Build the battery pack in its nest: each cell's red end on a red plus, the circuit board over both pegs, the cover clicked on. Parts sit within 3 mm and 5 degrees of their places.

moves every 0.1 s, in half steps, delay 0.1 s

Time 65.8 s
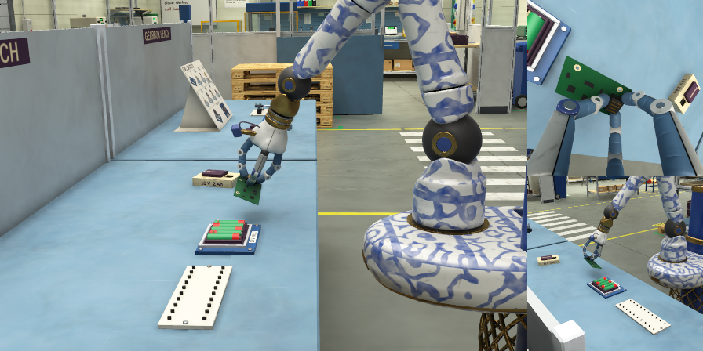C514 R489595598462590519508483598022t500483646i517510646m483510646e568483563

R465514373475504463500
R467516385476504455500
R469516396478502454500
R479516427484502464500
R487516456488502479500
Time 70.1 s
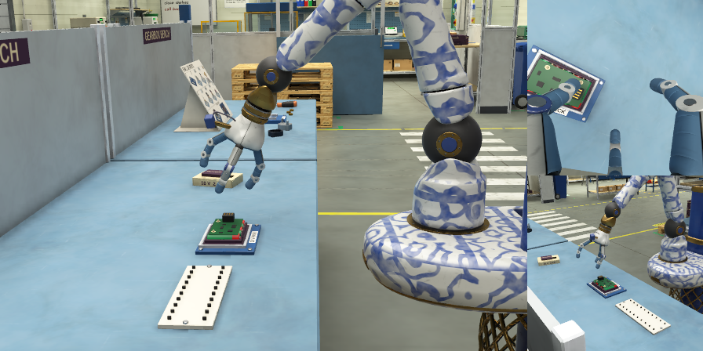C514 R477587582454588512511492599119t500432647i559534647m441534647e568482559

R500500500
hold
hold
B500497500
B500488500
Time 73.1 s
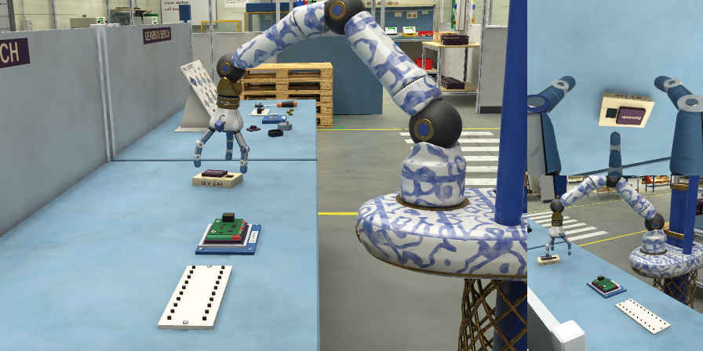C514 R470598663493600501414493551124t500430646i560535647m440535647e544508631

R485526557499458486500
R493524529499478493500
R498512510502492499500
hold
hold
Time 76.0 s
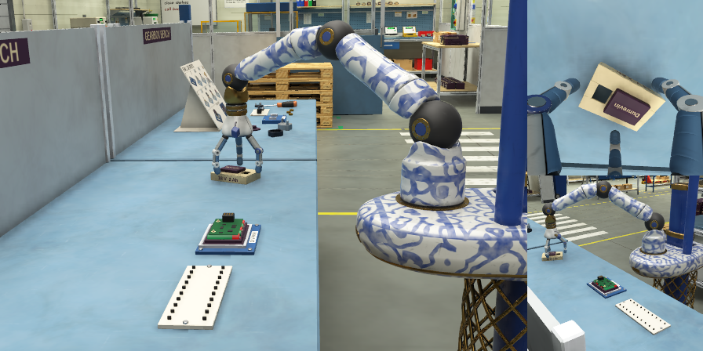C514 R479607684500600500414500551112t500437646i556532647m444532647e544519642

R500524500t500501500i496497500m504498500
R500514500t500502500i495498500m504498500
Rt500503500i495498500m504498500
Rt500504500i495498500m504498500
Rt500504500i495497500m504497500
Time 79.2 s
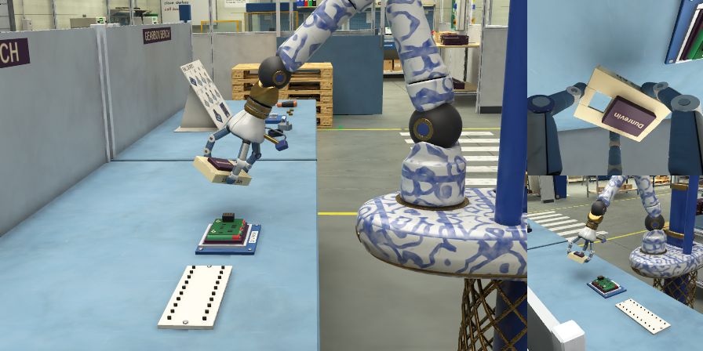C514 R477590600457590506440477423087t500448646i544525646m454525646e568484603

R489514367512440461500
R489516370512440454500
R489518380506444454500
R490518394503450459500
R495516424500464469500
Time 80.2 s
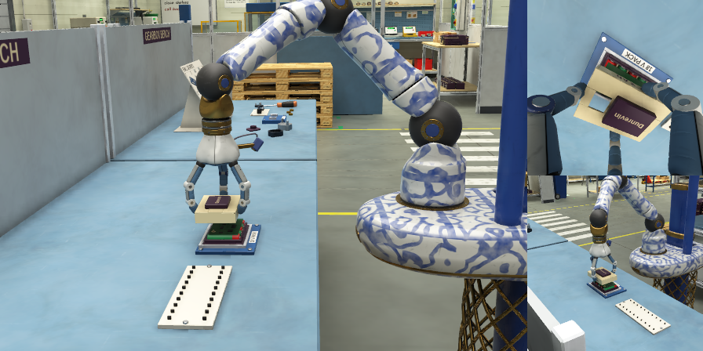C514 R476596561500600500493500400087t500449646i544525646m454526646e537501603

hold
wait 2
R513506500498500501500
R523516499
R520526499497502500500
R508534501
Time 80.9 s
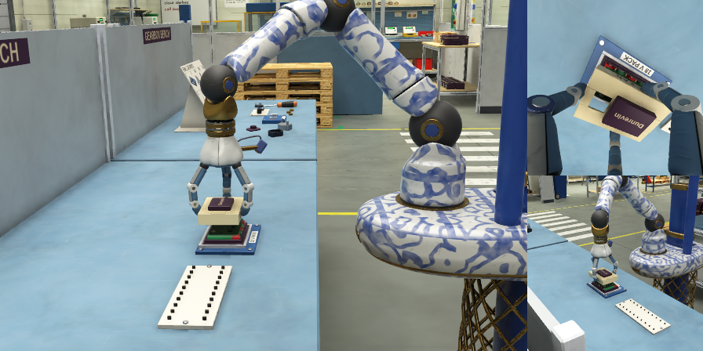C514 R479599561499600499492499400087t500449646i544525646m454526646e538500604

R501532502500500500500
R501520502
R502510499
R500506500
R497504503499500498500i450477479
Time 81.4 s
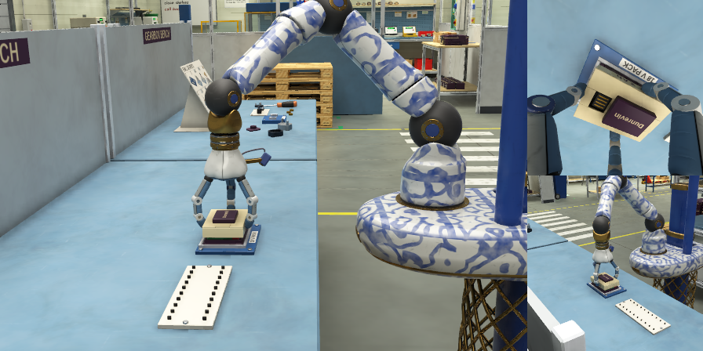C514 R479605561500600499492499400087t500449646i544525646m454526646e536502604

R497500505497500497500
R497500505496500495500t500535492m551477479
R498502501495500494500
R497502497496500495500
R498500494
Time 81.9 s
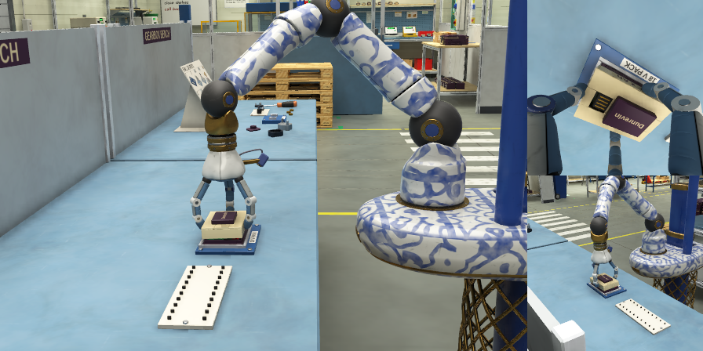C514 R479605562503600496492497400087t500449646i544526646m455527646e534504606

R499500493503502500500
R501500494506504501500
R503500497504500499500
R507500499
R508502501501498504500
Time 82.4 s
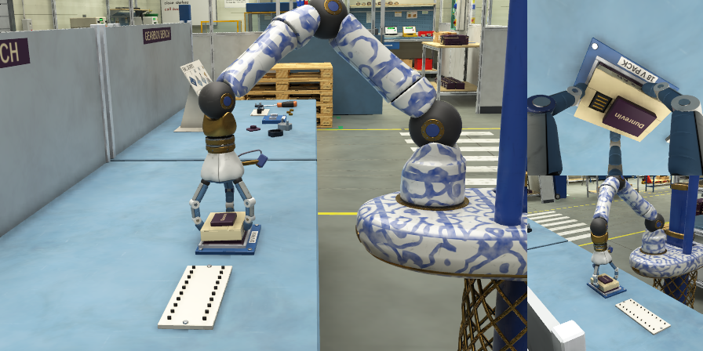C514 R479606561504600499491499400087t500449646i544526646m455527646e534504604

R506504501500498510500
R503504500t500533492i450476478m550477480
R500504500e498504507
R498504501
Rm551477479
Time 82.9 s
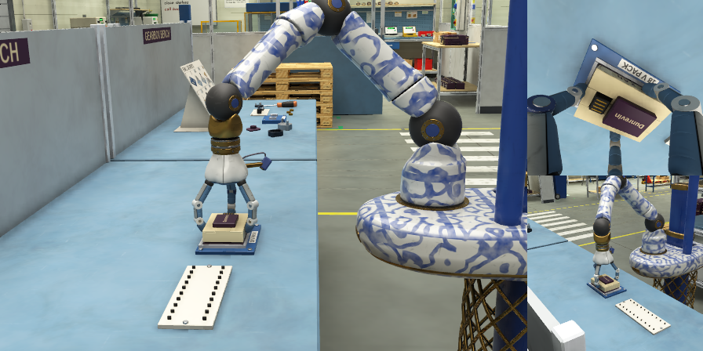C514 R479607561500600499492499400087t500449646i544526646m454527646e535503605

hold
hold
R500508500
R500518500
R500526500
R500532500t500535491i453473480m547472481
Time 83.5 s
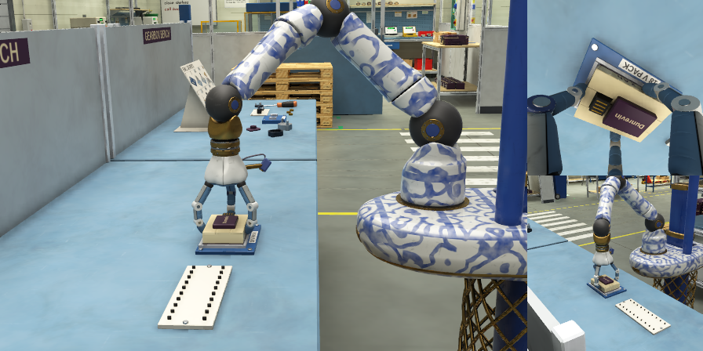C514 R479607561499600499492499400087t500449646i544526646m454527646e535503604

R500532500
hold
R501532502
hold
R501530502
R501520502
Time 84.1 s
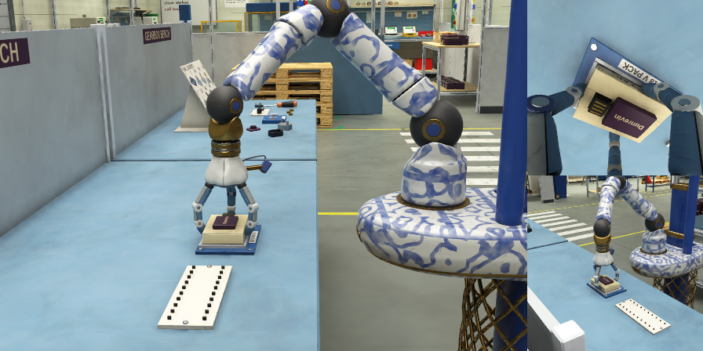C514 R479608561499600499492499400087t500449646i544525646m454525646e535503604

R501508502
R501500502
R501494502
R501492502
R500492500
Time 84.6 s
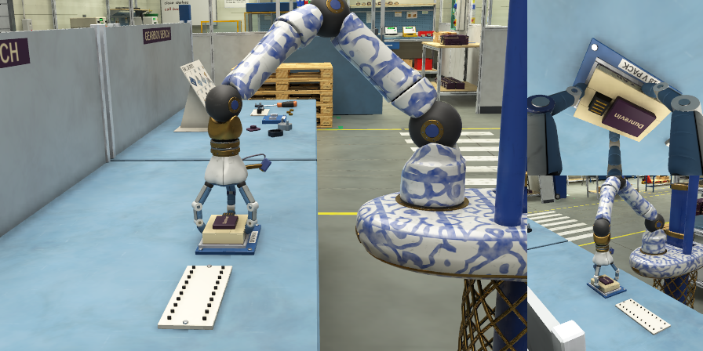C514 R479607561500600499492499400087t500449646i544525646m454525646e535503604

R500494500
hold
hold
R500502500t500519498i475485495m526486495
R500506500t500499500i500500501m500500501
Ri501500500m499500500
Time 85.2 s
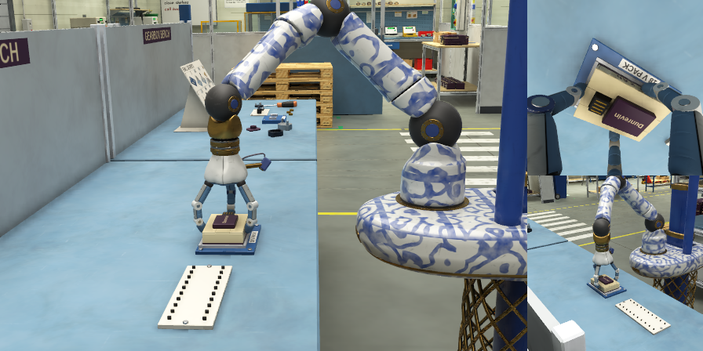C514 R479607561500600499492499400089t500447646i545525647m453526647e535503604

R501502502t500499500i500501500m499501500
Rt500499500i500501500m499501500
R500498500t500498500i501501500m499501500
R500476500t500492500i507504500m494504500
R506446501498500504500t500488501i513508500m489507500
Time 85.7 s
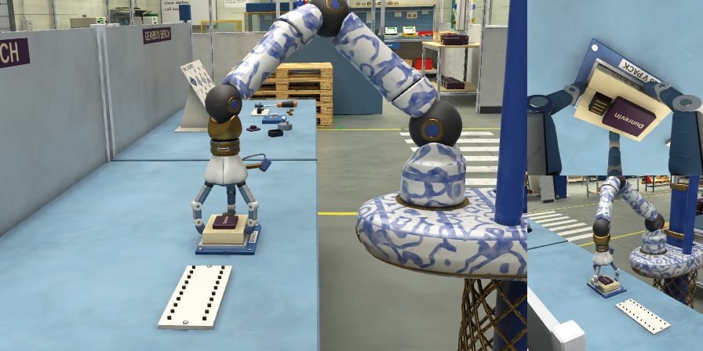C514 R479606561500600499492499400097t500443646i548528647m450528647e536502604

R529416507495500522500t500487501i514508500m488508500
R554404512492500538500i508505500m494505500
R565418513490500542500t500496500
R560440510491500536500
R552456509491500533500e656452400
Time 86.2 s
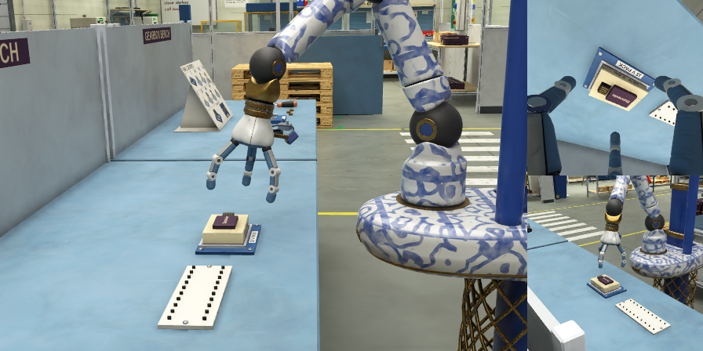C514 R490585564472596492494490401124t500430647i561535647m440535647e570482600

R543468508493500526500e635474365
R529478507497500521500
R511484504
hold
hold
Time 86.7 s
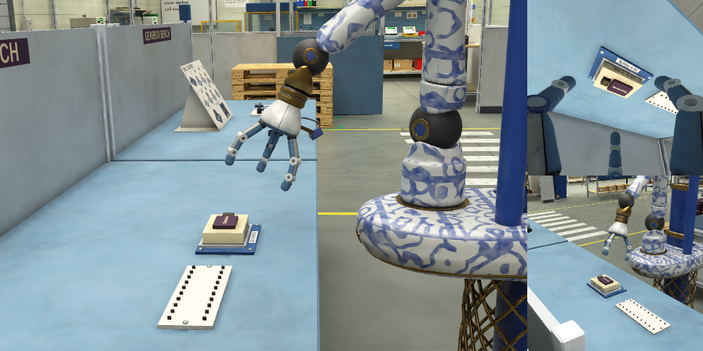C514 R497580565457590489495486401124t500430647i561535647m440535647e592480578

R500500500500500500500
R500500500
hold
hold
hold
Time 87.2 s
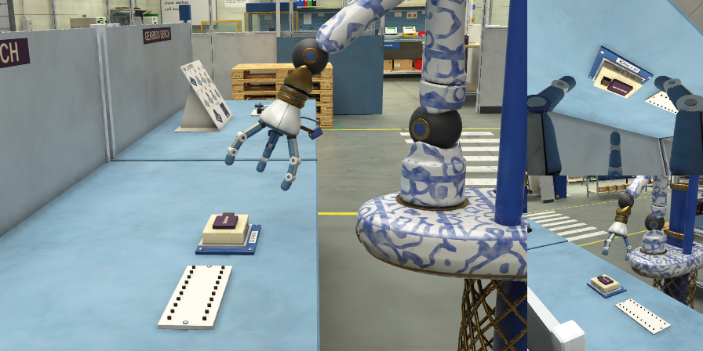C514 R496580565457590489495486401124t500430647i561535647m440535647e591480578

hold
hold
hold
hold
hold
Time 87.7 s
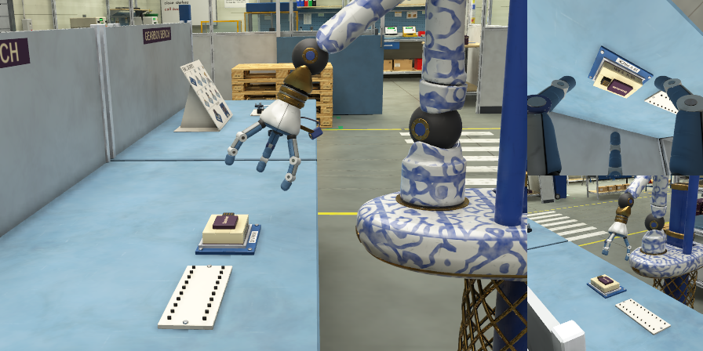C514 R496580565457590489495486401124t500430647i561535647m440535647e591480578

hold
hold
hold
hold
hold
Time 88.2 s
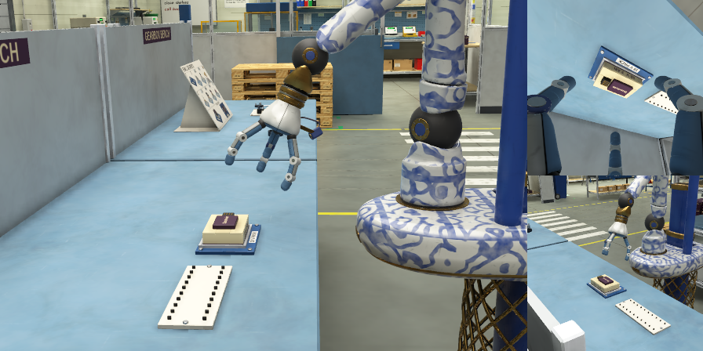C514 R496580565457590489495486401124t500430647i561535647m440535647e591480578

done
